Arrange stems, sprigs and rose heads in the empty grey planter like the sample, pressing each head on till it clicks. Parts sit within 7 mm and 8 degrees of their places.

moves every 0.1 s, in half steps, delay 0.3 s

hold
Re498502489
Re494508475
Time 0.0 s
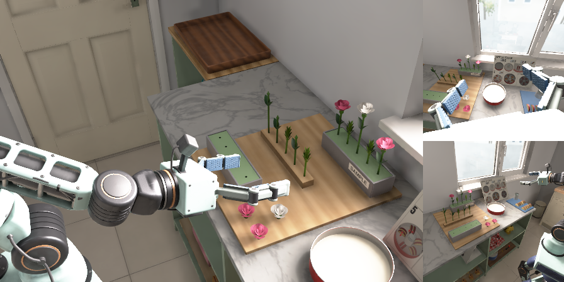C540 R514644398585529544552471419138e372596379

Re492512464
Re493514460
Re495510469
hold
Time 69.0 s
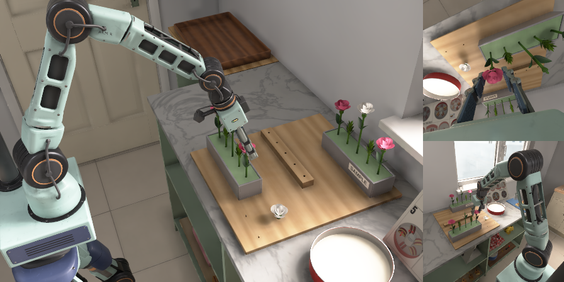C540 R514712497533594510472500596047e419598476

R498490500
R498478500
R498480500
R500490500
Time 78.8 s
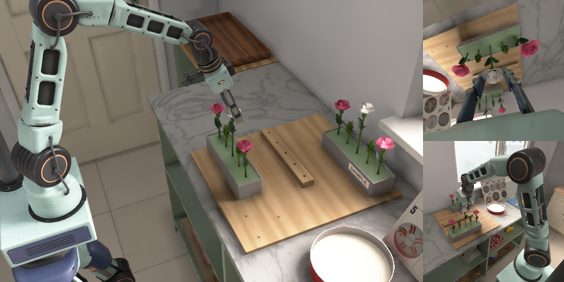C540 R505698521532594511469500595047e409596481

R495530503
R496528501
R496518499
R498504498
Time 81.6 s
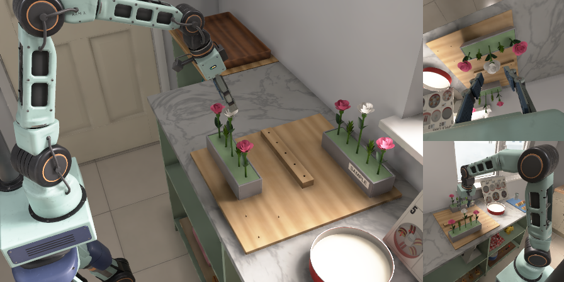C540 R500684521532594511468500595059e403593475

R490468496
R498486500500500502500
hold
hold
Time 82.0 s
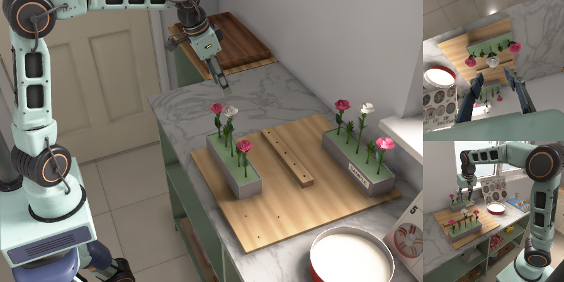C540 R497670520529595510468500595059e400592471

hold
hold
hold
hold
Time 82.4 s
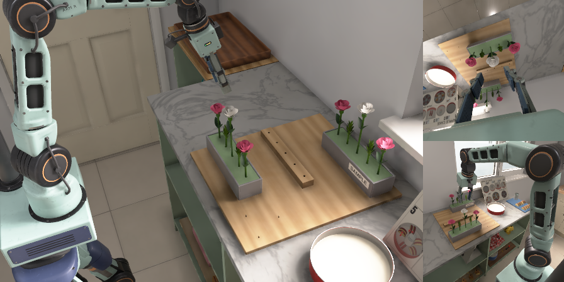C540 R496670520528596510468500595059e400592471

hold
hold
hold
hold
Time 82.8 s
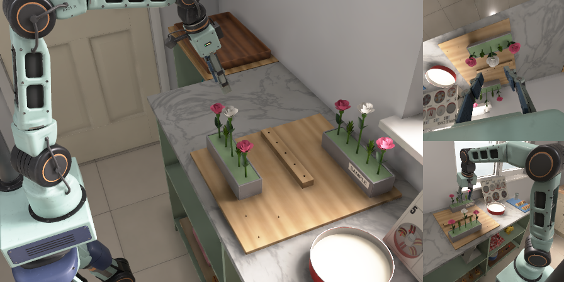C540 R496670520528596510468500595059e400592471

hold
hold
hold
hold
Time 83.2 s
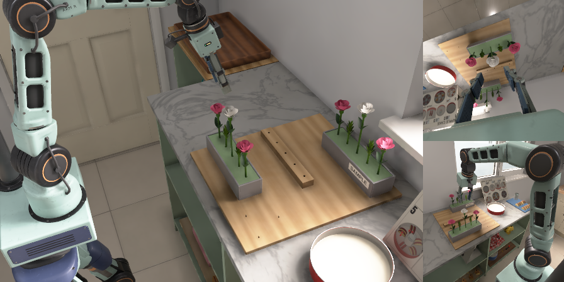C540 R496670520528596510468500595059e400592471

done
